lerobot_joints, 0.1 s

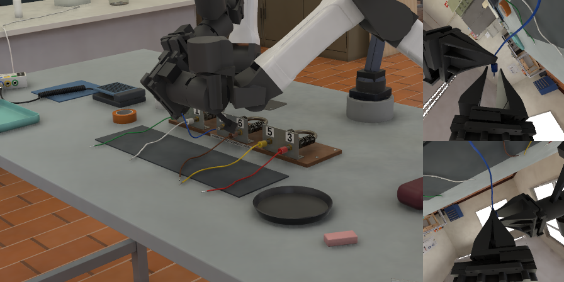R joints 26 -17 146 -12 112 26, 409 -182 928, 91 2 -42, 9 97 23, 0. L joints 37 53 76 -37 29 38, 436 -184 943, -14 -99 -1, 77 -10 -62, 24. Camera 1302 758 1293, -68 -65 -33, -68 73 -4
{"right_j1.pos": 26.0, "right_j2.pos": -17.3, "right_j3.pos": 145.8, "right_j4.pos": -11.5, "right_j5.pos": 112.5, "right_j6.pos": 25.6, "right_grip.pos": 0, "left_j1.pos": 36.8, "left_j2.pos": 52.6, "left_j3.pos": 75.7, "left_j4.pos": -37.2, "left_j5.pos": 28.7, "left_j6.pos": 37.6, "left_grip.pos": 32}

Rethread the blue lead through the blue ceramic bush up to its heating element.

{"right_j1.pos": 26.1, "right_j2.pos": -17.3, "right_j3.pos": 145.8, "right_j4.pos": -11.5, "right_j5.pos": 113.0, "right_j6.pos": 25.6, "right_grip.pos": 0, "left_j1.pos": 36.8, "left_j2.pos": 52.6, "left_j3.pos": 75.7, "left_j4.pos": -39.0, "left_j5.pos": 30.6, "left_j6.pos": 36.3, "left_grip.pos": 32}
